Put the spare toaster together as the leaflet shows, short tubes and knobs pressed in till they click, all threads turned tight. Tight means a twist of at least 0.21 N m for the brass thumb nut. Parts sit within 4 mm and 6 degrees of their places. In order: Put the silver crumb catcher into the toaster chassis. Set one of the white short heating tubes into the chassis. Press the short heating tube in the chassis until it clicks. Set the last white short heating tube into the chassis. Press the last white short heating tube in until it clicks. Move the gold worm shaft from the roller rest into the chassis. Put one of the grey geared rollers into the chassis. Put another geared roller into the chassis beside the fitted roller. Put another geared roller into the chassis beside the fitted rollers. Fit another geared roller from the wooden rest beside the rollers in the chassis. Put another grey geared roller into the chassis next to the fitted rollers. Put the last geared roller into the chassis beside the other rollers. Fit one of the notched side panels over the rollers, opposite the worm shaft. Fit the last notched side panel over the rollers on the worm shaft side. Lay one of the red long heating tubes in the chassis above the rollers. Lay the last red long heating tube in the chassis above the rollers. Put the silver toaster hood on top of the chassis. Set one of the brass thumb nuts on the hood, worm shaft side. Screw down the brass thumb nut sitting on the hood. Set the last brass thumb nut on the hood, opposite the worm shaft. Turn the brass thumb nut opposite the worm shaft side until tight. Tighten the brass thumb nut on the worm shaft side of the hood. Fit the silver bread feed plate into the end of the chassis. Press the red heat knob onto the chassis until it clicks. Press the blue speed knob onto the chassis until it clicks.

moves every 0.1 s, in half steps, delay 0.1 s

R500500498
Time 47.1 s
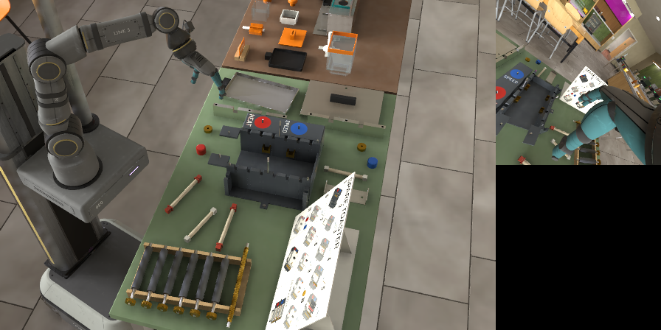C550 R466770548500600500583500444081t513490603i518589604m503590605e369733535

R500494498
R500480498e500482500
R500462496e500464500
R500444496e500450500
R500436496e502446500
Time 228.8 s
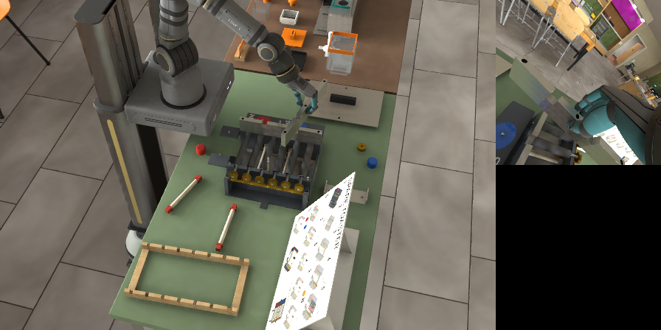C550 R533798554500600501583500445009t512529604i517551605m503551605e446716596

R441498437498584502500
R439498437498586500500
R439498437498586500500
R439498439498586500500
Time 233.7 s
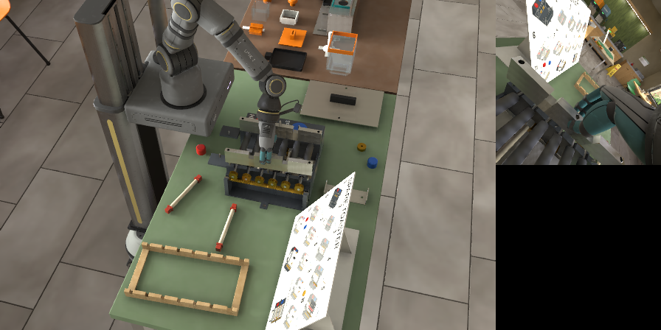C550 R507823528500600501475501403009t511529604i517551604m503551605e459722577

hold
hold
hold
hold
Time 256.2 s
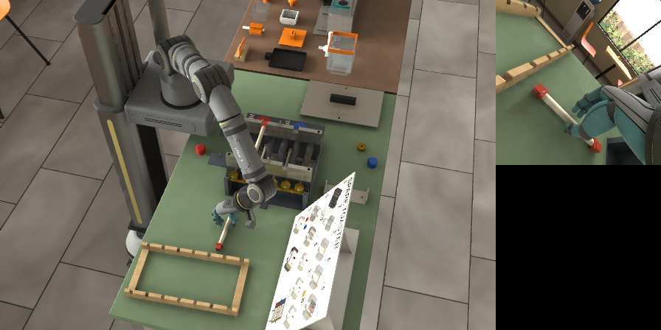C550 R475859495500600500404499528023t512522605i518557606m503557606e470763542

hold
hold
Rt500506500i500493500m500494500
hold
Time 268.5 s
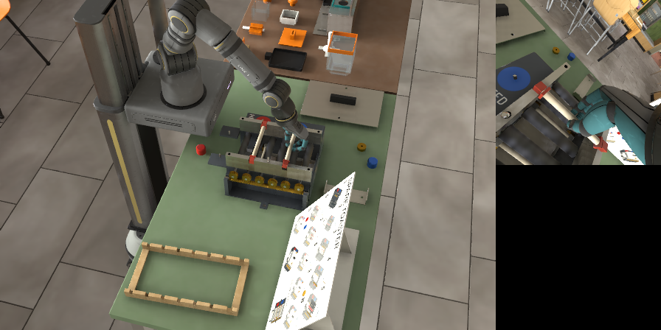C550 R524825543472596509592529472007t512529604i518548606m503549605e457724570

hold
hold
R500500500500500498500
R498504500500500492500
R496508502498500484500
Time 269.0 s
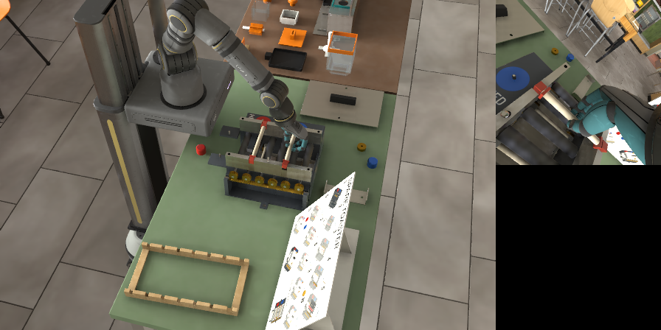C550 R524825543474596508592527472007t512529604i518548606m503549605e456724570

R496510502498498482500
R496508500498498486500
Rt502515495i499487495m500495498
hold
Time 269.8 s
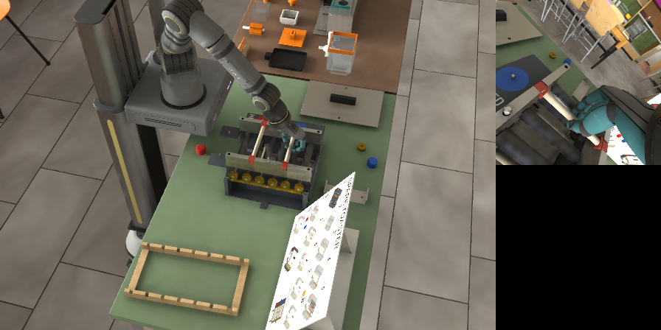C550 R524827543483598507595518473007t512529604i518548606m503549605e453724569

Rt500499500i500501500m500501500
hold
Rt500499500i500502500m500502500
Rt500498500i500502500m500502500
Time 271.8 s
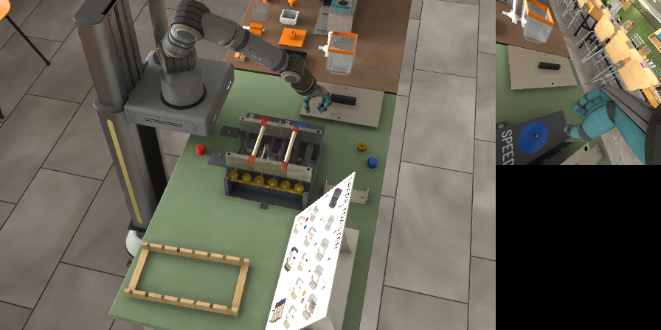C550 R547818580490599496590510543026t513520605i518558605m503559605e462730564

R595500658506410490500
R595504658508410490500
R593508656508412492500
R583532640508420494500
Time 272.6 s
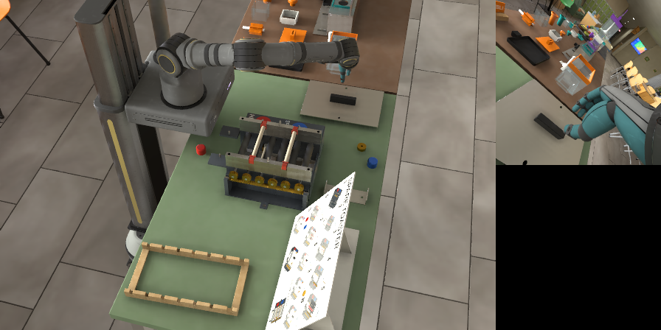C550 R573832622499600500528500596026t513520605i518558605m503559605e497764571

R504606508
R500568502
R500536498
hold
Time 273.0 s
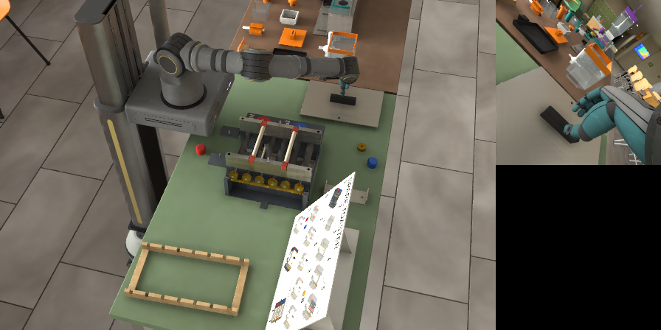C550 R573845624500600500526500596026t513520605i518558605m503559605e500772572

R500502498500500500500
hold
hold
R500514498
R502530496
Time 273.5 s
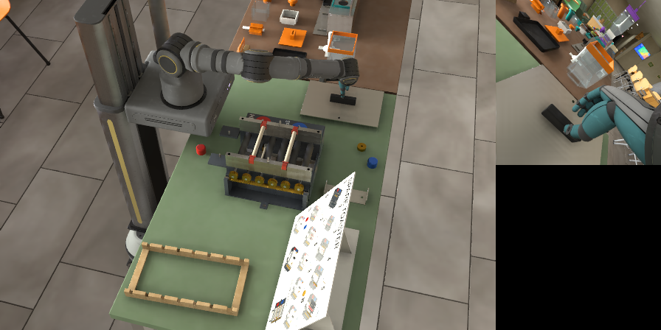C550 R573846623500600500526500596026t513520605i518558605m503559605e500773573

R502542496
R502542496
R500530498
hold
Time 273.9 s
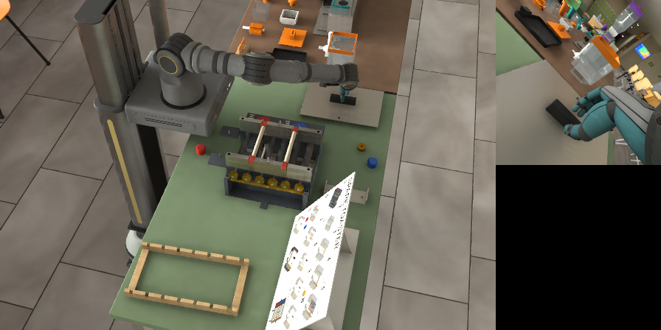C550 R574852623500600500526500597026t513520605i518558605m503559605e501777573

hold
Rt500504500i500498500m500498500
Rt500506500i500496500m500495500
hold
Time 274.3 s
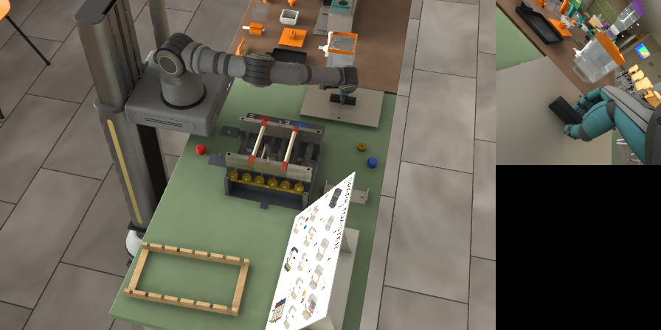C550 R574854623500600500526500596025t513521605i518558605m503559605e501778574

Rt500505500i500496500m500495500
Rt500504500i500496500m500495500
Rt500504500i500496500m500495500
Rt500501500i500499500m501500500
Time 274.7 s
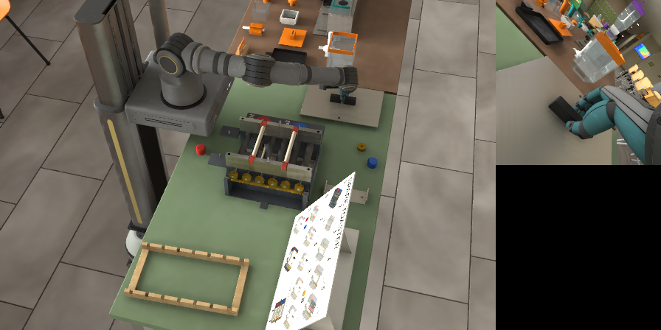C550 R574854623500600500526500596013t513527605i518553605m503553606e501778574

Rt501507498i500497499m501498499
Rt501513495i499493497m501496497
Rt501516494i499490496m500494497
hold
Ri500490497m500494498
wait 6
R498480498
R498460498
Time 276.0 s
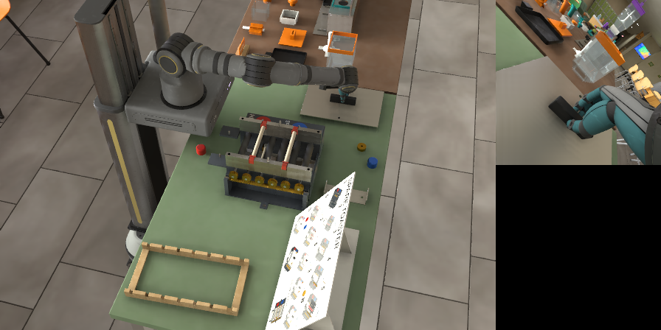C550 R574854623500600500526500596011t513529604i518552605m503553605e501778574

R500428500e492462490
R500404500e490452490
R500382500e486442490
R498370498
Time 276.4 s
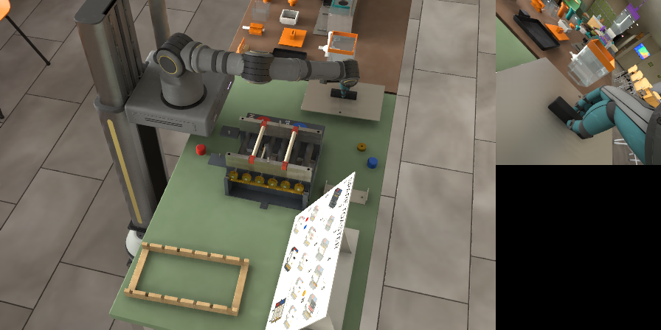C550 R574846623500600500526500596011t513529604i518552605m503553605e500773572

R496364498
R494364494
R484374482
R473388465
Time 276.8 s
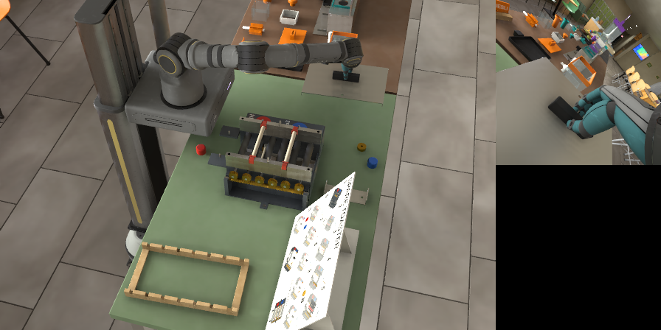C550 R574825623500600500526500596011t513529604i518552605m503553605e497762571

R453412445
R439436425t502515495
R428460411
R420480403
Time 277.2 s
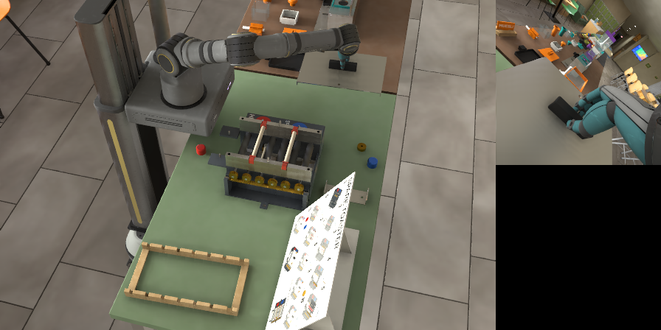C550 R568809615500600500526500596011t513529604i518552605m503553605e489752566

R416490398
R414496396500498502500e413480436
R414498396
R416498396
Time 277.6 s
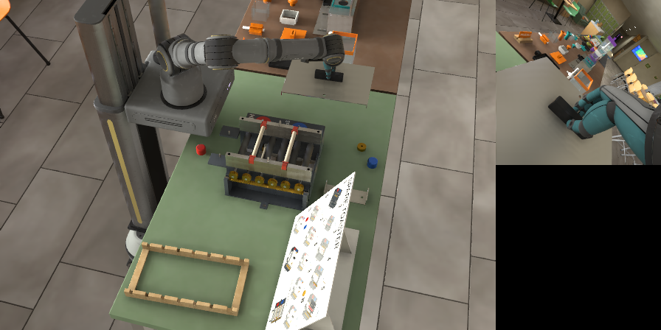C550 R554807599500600500526500596011t513529604i518552605m503553605e475746555

R416498396
R416498396
R416498394
R416496396
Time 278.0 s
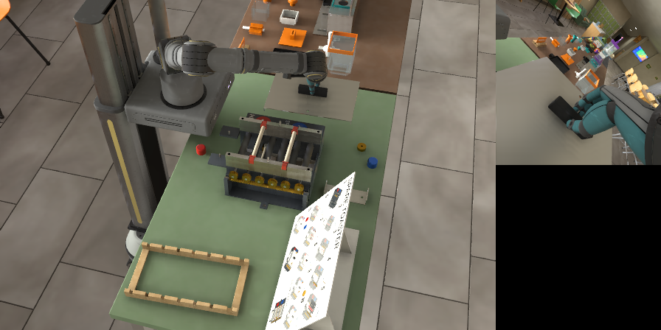C550 R541807582500600500526500597011t513529604i518552605m503553605e461744547

R416496396
R416496396
R418498398
R420500401
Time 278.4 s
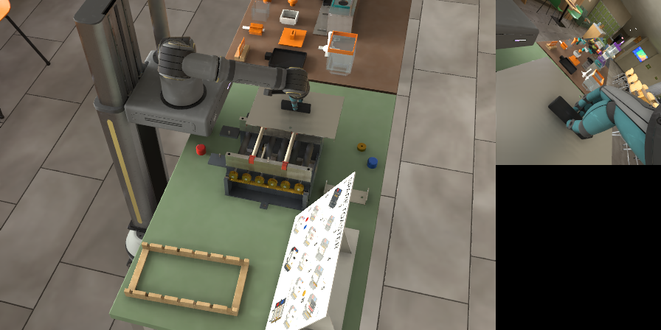C550 R527807565500600500526500597011t513529604i518552605m503553605e447744544

R430504413
R441512427
R461522451e472518489
R477528472
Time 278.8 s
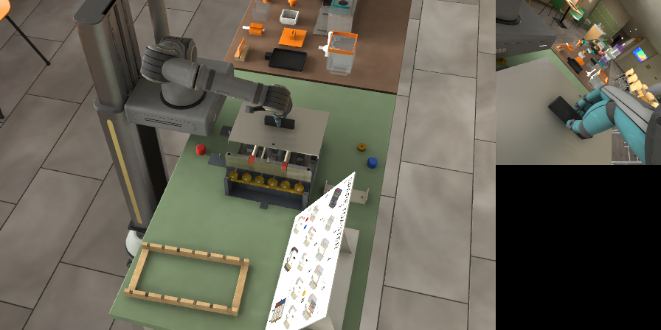C550 R514808549500600500526500597011t513529604i518552605m503553605e436745543

R490520488
hold
R500502500
hold
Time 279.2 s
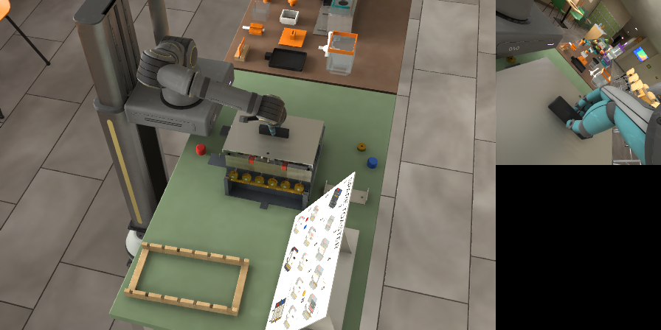C550 R511812547500600500526500597011t513529604i518552605m503553605e435747542

hold
hold
hold
hold
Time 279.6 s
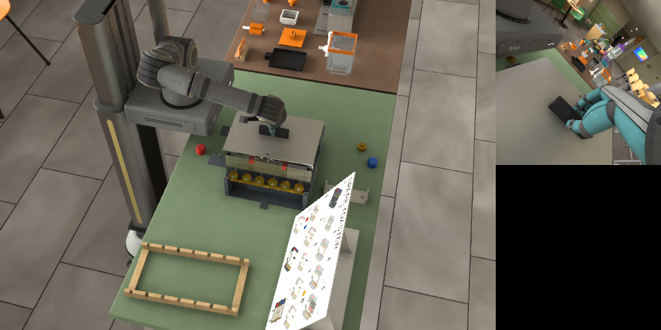C550 R511812547500600500526500597011t513529604i518552605m503553605e435747542

R502498500
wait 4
R502500500
R502506498502502500500
R502510498
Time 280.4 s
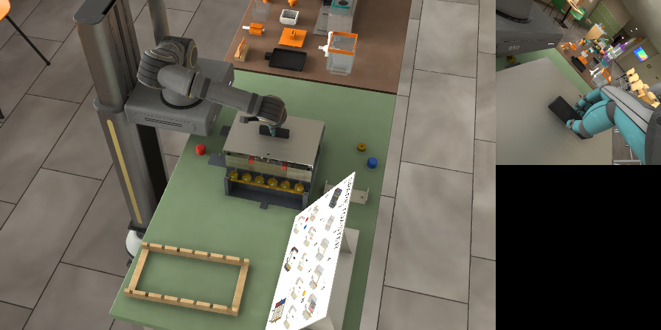C550 R512812547500600500526500597011t513529604i518552605m503553605e435748541

R500512498
R500512500
R500512500
R500512500
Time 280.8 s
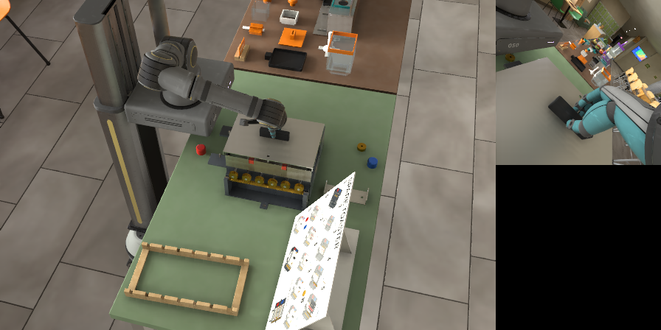C550 R512815547500600501526499596011t513529604i518552605m503553605e435749541

R500512500
R500512500
R500512500
R500510500
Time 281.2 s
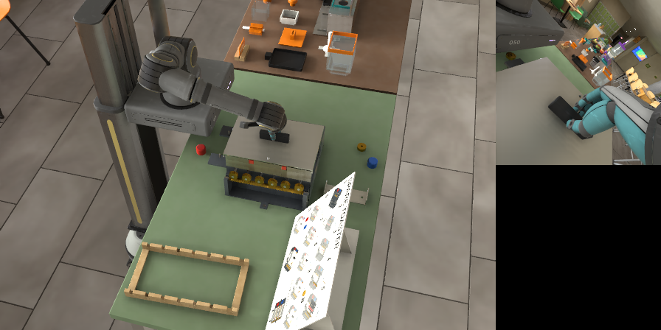C550 R512817546500600501526499596011t513529604i518552605m503553605e436749540

R502510500
R502510500
hold
hold
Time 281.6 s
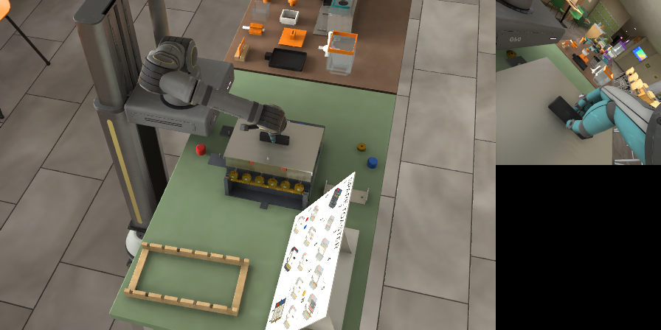C550 R512819546500600501526499596011t513529604i518552605m503553605e436750540

hold
R500502500t501509497i499494498m500496498
Rt500502500i500499500m500499500
Rt500499500i500501500m500501500
Rt500499500i500502500m500502500
Rt500498500i500502500m500503500
Rt500498500i500503500m500503500
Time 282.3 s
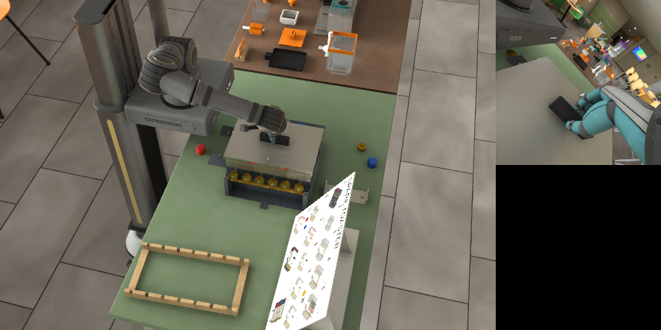C550 R512820546500600501526499596015t513527605i518554605m503554605e436751540

Rt500494500i500505500m500504500
Ri500504500
Ri500502500
hold
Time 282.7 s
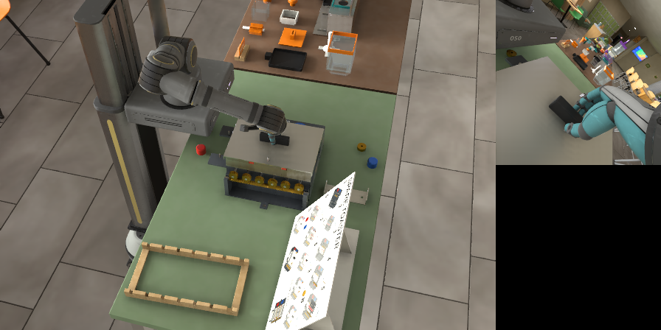C550 R512820546500600501526499596025t513521605i518559605m503558605e436751540

R500492500
R500476500t500499500
R500458500
R502450500
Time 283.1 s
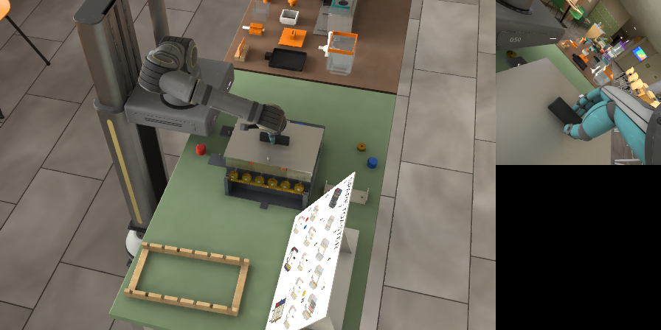C550 R512818546500600501526499596026t513520605i518559605m503559605e436750540

R502454500
R500470500
hold
hold
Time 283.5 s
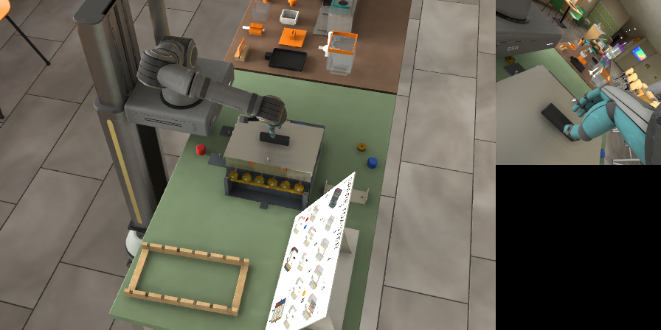C550 R512811546500600501526499596026t513520605i518559605m503559605e435747542

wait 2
Ri500501500
Rt500494501i499507502m500495497
Rt500484502i498518502m501482484
Rt500475500i496525499m501480470
Rt500476497i495522496m501485465
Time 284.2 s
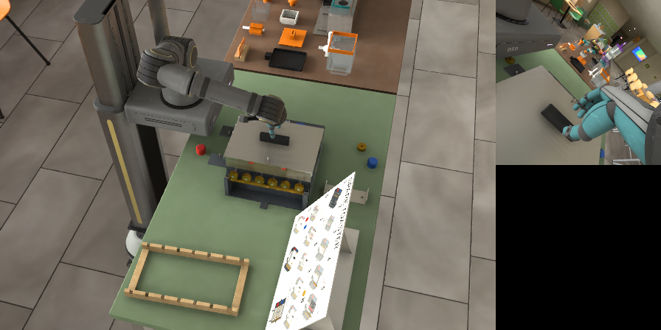C550 R512811546500600501526499596032t512514606i517567607m504551600e435747542

Rt500484497m501494476
Ri498506498m501499487
Rm500500494
Rm500500497
